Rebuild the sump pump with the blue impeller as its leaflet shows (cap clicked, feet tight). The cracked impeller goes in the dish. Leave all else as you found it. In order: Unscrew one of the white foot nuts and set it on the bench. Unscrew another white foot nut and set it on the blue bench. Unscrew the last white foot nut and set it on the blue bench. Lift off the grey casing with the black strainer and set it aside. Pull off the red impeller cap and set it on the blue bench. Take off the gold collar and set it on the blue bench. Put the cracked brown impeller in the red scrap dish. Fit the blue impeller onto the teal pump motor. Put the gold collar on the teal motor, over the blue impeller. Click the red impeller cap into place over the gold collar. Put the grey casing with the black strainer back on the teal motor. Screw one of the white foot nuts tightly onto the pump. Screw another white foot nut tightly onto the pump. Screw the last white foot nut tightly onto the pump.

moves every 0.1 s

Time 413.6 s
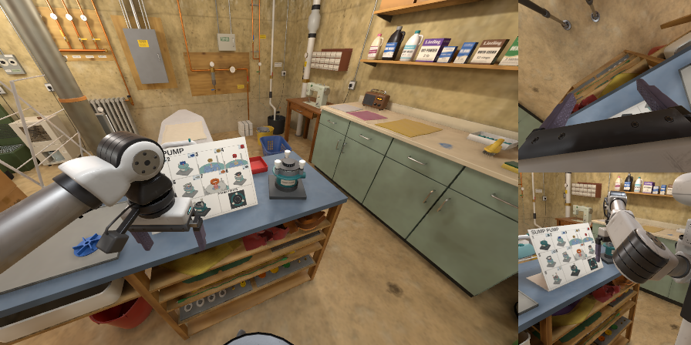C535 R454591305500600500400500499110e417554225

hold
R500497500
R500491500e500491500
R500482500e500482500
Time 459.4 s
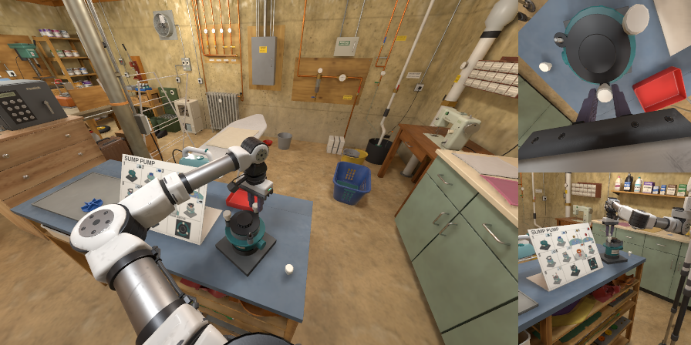C535 R497618359500600500420500560026e430572300

R499501500501496500500
R499501500500476500500
R500501500500454501500
R500500500499442501500
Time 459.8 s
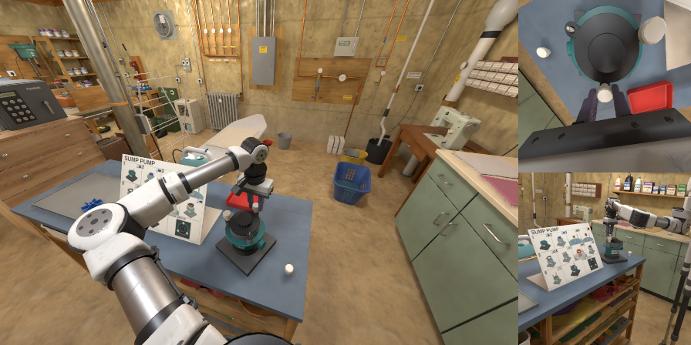C535 R497618359500600500405500531026e430570300

R499500500499440500500
R499500500499440500500
R499500500499440500500
R499500500499440500500
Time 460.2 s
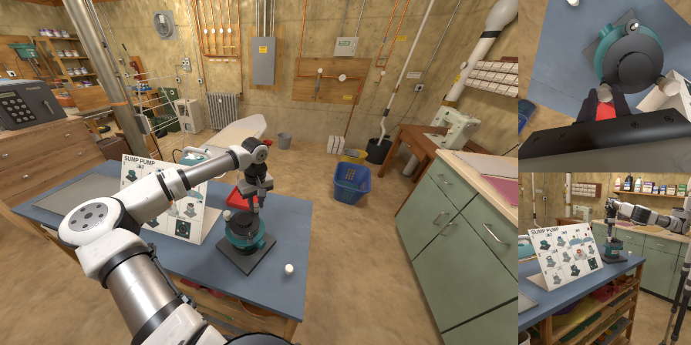C535 R497618359500600500416500446026e430565299

R499500500499440500500
R499500500499440500500
R499500500499440500500
R499500500499440500500
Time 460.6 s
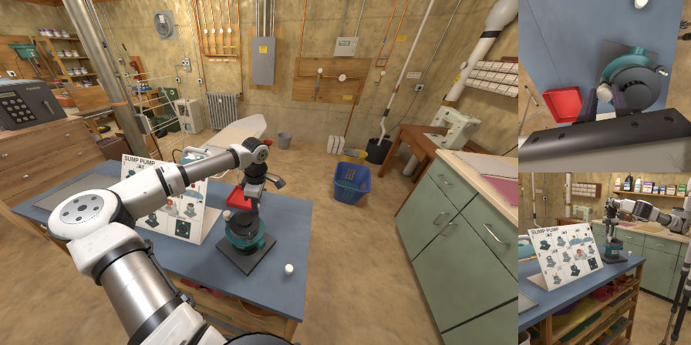C535 R497618359500600501487501401026e431559297

R499500500499440500500
R500500500499440499500
R500500500499441499500
R500500500499441499500e501495499
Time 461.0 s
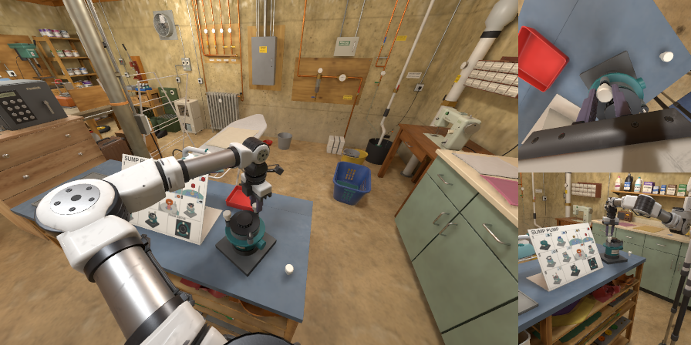C535 R497618359500600501568501427026e432552296

R500499500499440499500e499504501
R500499500499440499500
R500499499499440499500e499504501
R500499499499440499500
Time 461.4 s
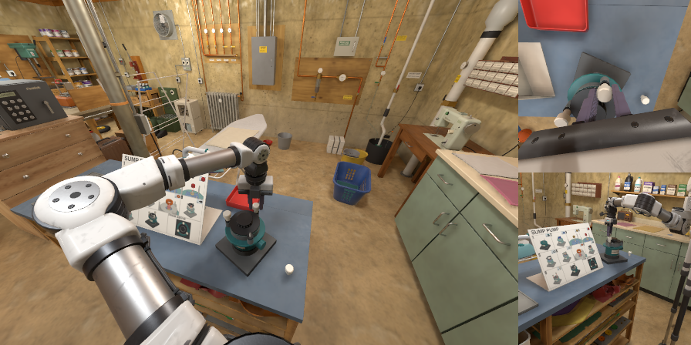C535 R497618359499600501600501505026e432553296

R500499499499440499500e500500500
R500499499499440499500e498505500
R501499500500440499500
R501499500500441499500e500498499
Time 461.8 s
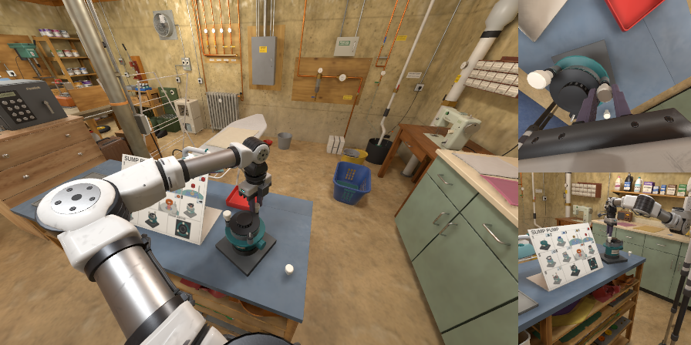C535 R497618359499600500560500580026e433552296

R501499500500441499500e499503500
R501499500500440499500
R501499500500444499500
R501499500500465499500e502492498
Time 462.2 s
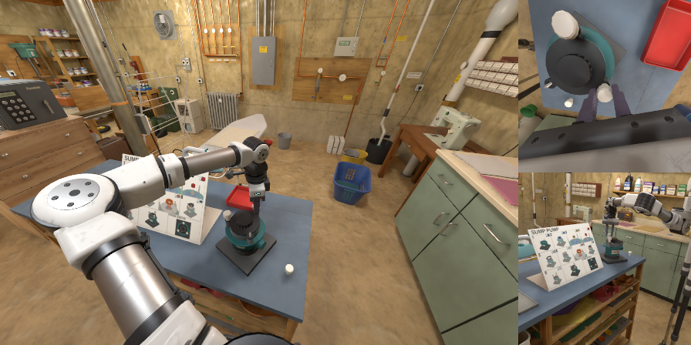C535 R497617359499600500479500598026e433550296

R501499500500487499500
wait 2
R501499500500500499510
R501499500500500499509
R501500500
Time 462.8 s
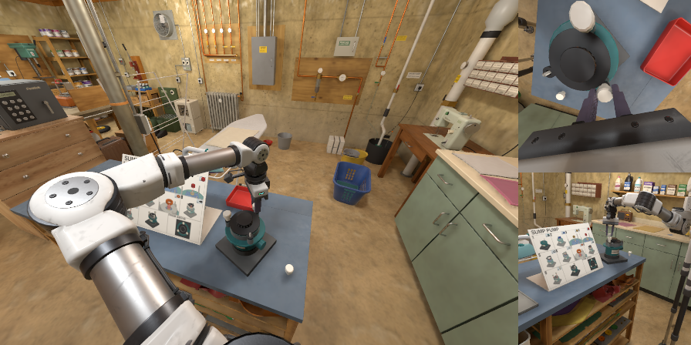C535 R497618359499600500467500594026e433549295

hold
hold
hold
R500500500500504500500
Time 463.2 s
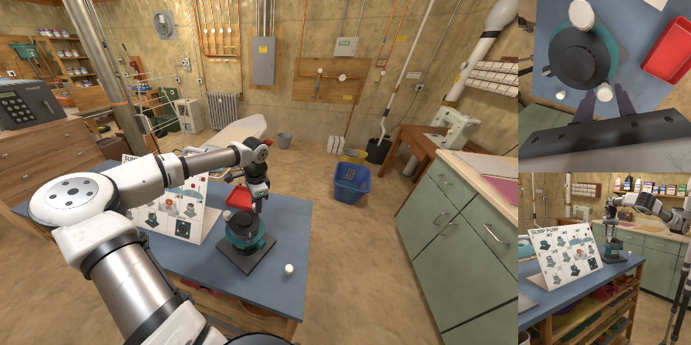C535 R497618359500600500467500595035e433550295

R500500500500524500500
R500500500500546500500
R499500500501557500500
R499500500501559500500
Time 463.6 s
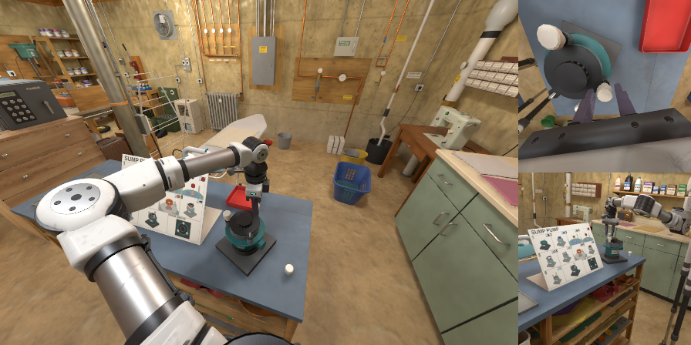C535 R497617359500600500522500598035e432554296

R500500500501559500500
R500500500500559500500
R500501500500559500500
R500500500501559500500
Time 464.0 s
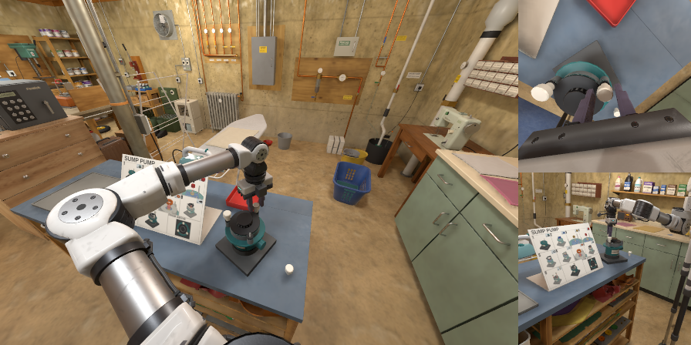C535 R497617359500600500589500546035e431560297

R500500500501559500500e498515503
R500500500501559500500
R500501500500559501500
R500500500500559501500
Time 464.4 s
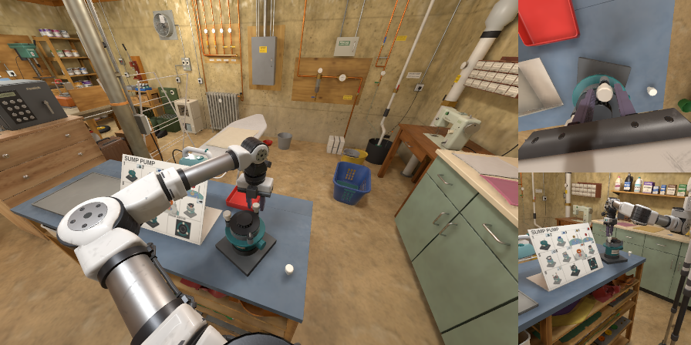C535 R497618359500600500593500462035e430566299

R499500500500559500500
R499500500500559499500
R499500500500559500500
R500500500501559500500
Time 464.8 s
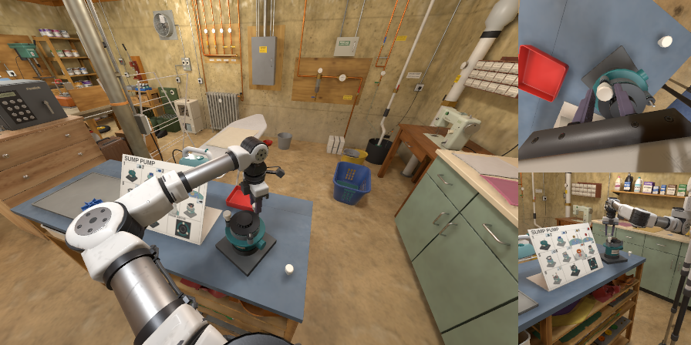C535 R497617359500600500532500405035e430570300

R501500500501559500500
R500500500500559500500
R500500500500559500500e501495500
R500500500500559500500
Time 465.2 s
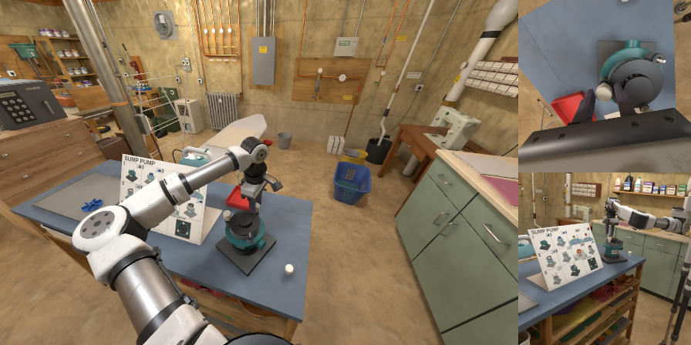C535 R497618359500600500448500414035e430571300

R500500500501559500500
R500501500500559500500
R500500500500559500500
R500500500501559500483e501490499
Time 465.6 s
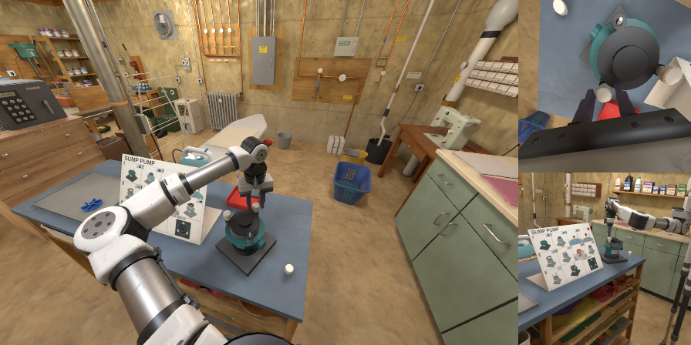C535 R497617359500600500401500484035e430574300

R500500500501559500500
R500499500501555500500
R500500500500535500500
R500501500500509500500
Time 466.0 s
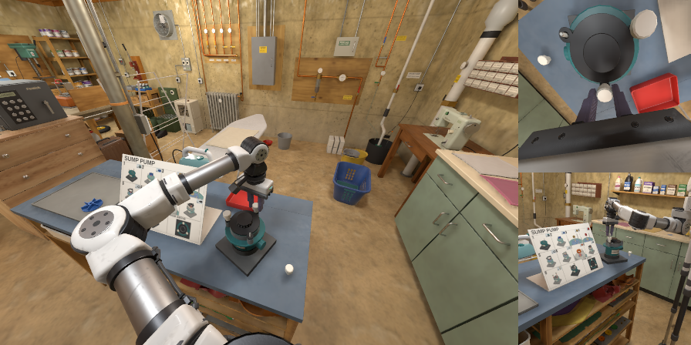C535 R497617359500600500416500554027e430572300

R499501500500478501500
R499501500499454501500
R499501500499442500500
R499501500500439500500
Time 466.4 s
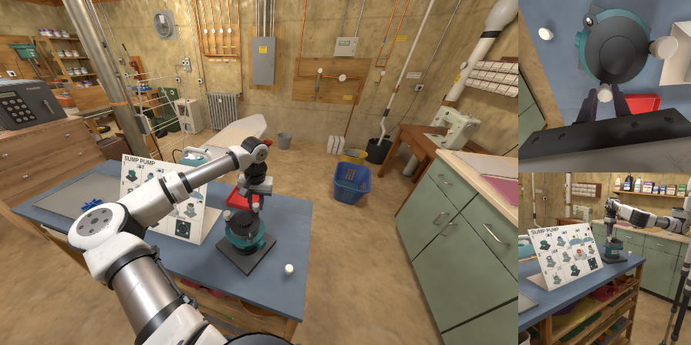C535 R497617359500600500400500504026e430570300

R499501500499439500500
R499501500499440500500
R499500500499440500500
R499500500499439500500
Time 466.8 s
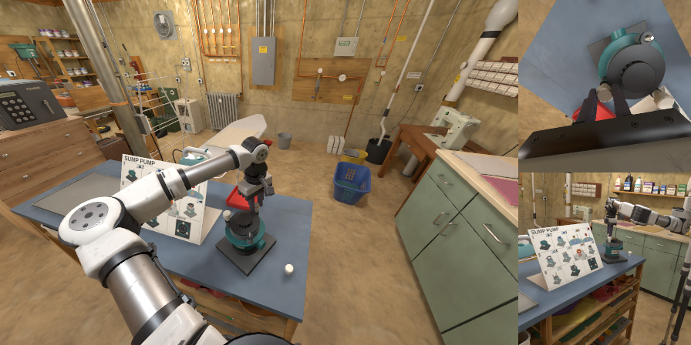C535 R497617359500600500433500426026e430565299

R499500500499439500500
R499500500499440500500
R499500500499440500500
R499500500499439500500
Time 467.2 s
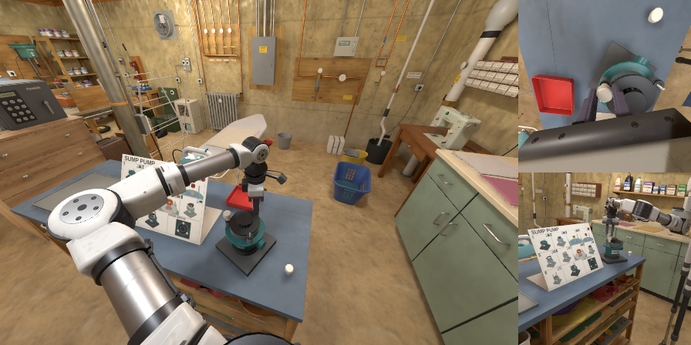C535 R497617359500600501514501401026e431559297

R499500500499439500500
R499500500499440500500
R500500500499440499500
R500500500499439499500e500499500
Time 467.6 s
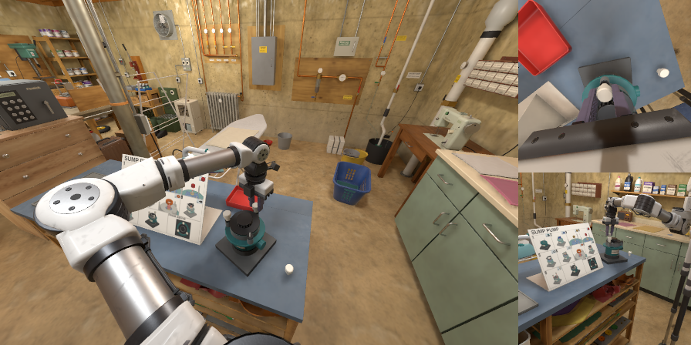C535 R497617359500600501585501448026e432552296

R500500499499439499500
R500500499499440499500e499502500
R500500499499440499500e499503500
R500500499499440499500e500499499
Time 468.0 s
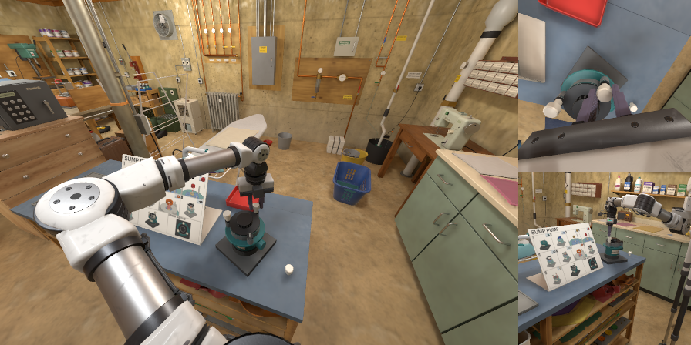C535 R497617359499600500594501533026e432553296

R500499499499441499500e499504501
R500499500500441499500
R501499500500440499500e499502500
R501499500500440499500e499504501
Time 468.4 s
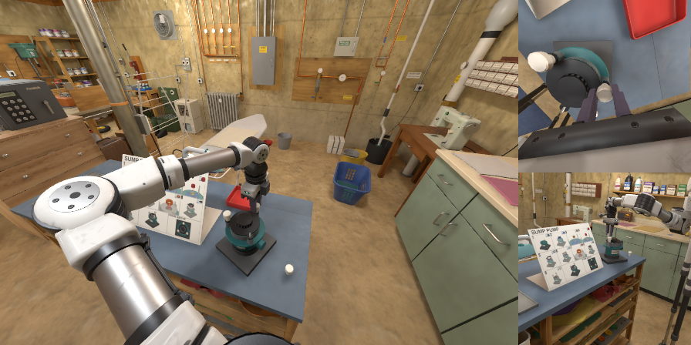C535 R497617359499600500536500593026e432552296

R501499500500440499500
R501499500500444499500
R501499500500465499500e502493498
R501499500500487499500
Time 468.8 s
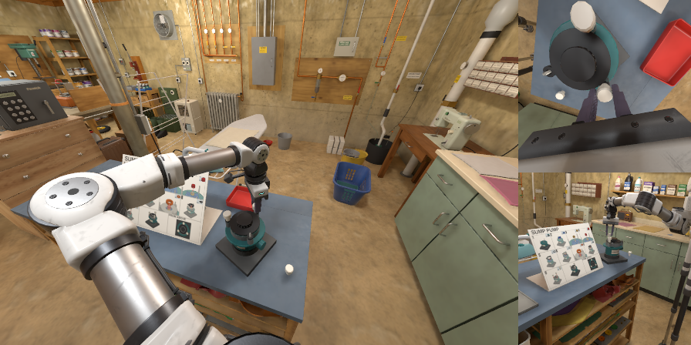C535 R497618359500600500464500593026e433550296

hold
hold
R501499500500500500510
R501500500500500500508
hold
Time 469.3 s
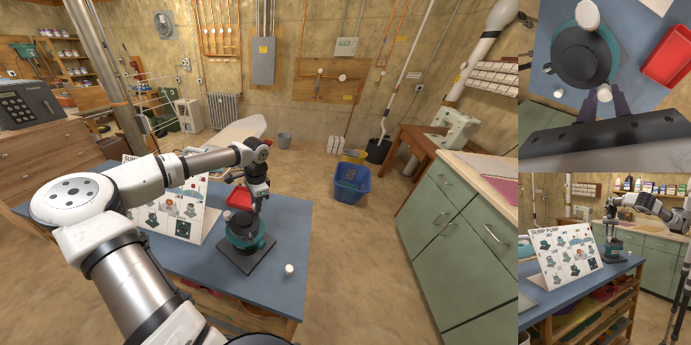C535 R497617359499600500462500592026e433550296

hold
R500500500500504499500
R499500500500525500500
R499500500500547500500
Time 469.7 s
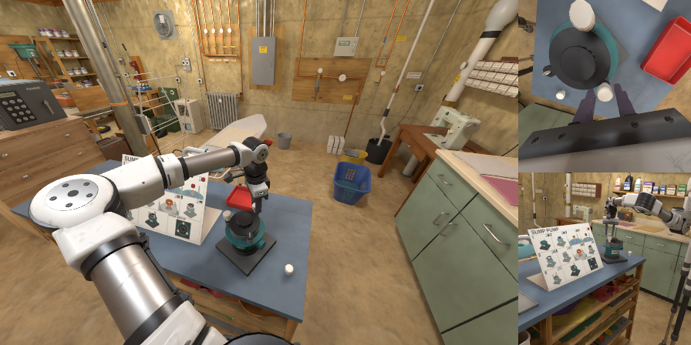C535 R497617359500600500475500597034e433551296

R500501500500557500500
R500501500500559500500
R500500500501560500500
R500500500501560500500
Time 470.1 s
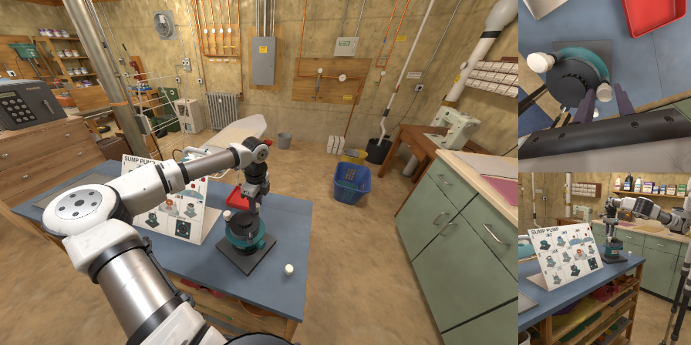C535 R497618359500600500557500582034e431557297

R499500500500560500500
R500500500500560500500e498517504
R500500500501559500500
R500501500501559500500
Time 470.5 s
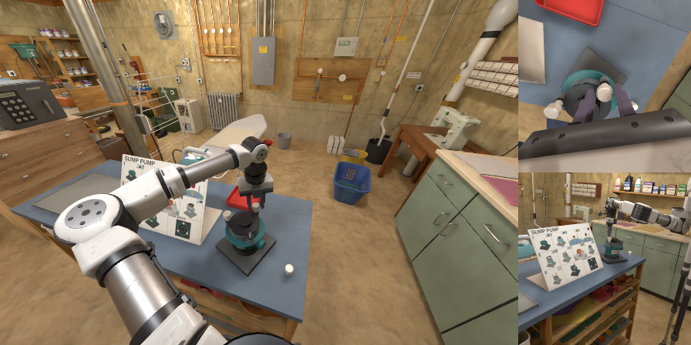C535 R497617359500600500600500509034e430564298

R499500500500560500500
R500500500500560500500
R500500500500560500500
R500500500501560500500
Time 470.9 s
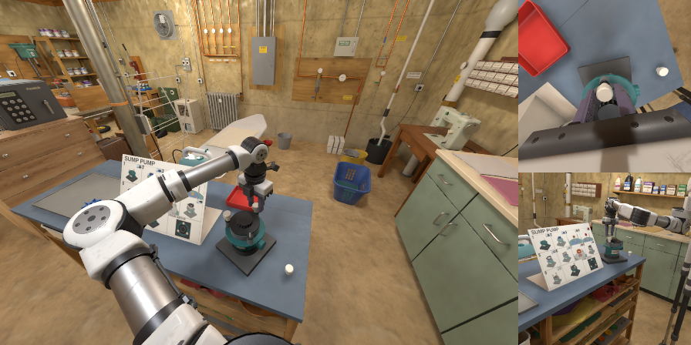C535 R497618359500600500570500429034e430569299

R500500500501559500500
R500501500500559500500
R500500500500560500500
R500500500500560500500e500500500
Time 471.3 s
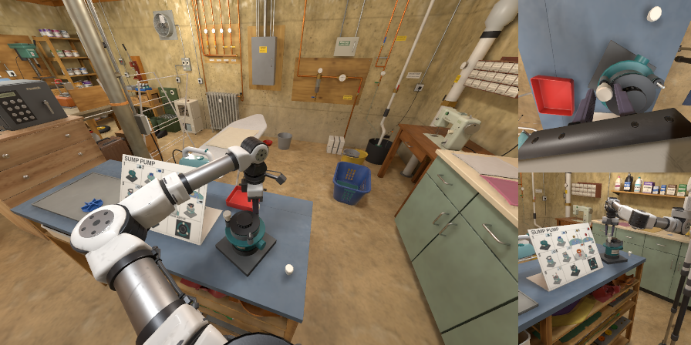C535 R497618359500600500491500400034e430572300

R500500500501560500500e501492499
R500500500501560500500
R500500499500560500500
R500500500500559500500
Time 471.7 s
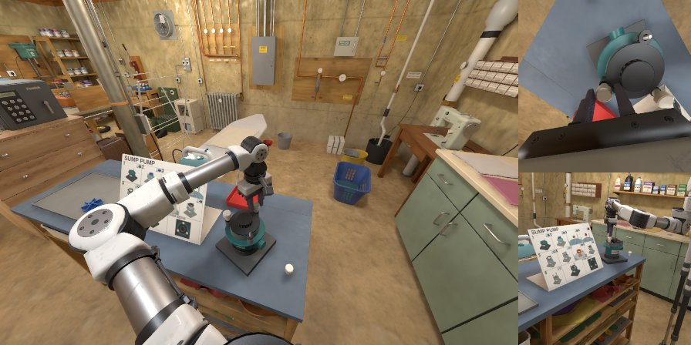C535 R497617359500600500417500444034e430571300

R500500501501559500500e501495500
R500500500501560500484e500490498
R500500499500560500500
R500500500500556500500
